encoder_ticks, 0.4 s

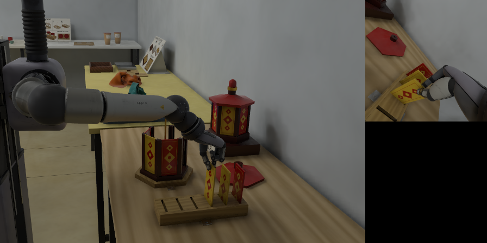R joints 125 71 50 101 -101 -44 30, 556 -300 143, 8 1 -100, 99 8 8, 0, tips 12 30 105, 14 42 105, 5 37 57, -8 34 51. Torso joints 731. Base. Camera 343 -1185 564, 13 94 -31, 99 -13 4
3467,2858,2616,3194,903,1553,2391,0,12,30,105,14,42,105,5,37,57,-8,34,51,731,0,0,2048

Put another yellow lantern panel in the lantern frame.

3578,2833,2695,3164,1059,1397,2267,1,13,39,103,14,41,104,5,37,55,-8,35,49,731,0,0,2048
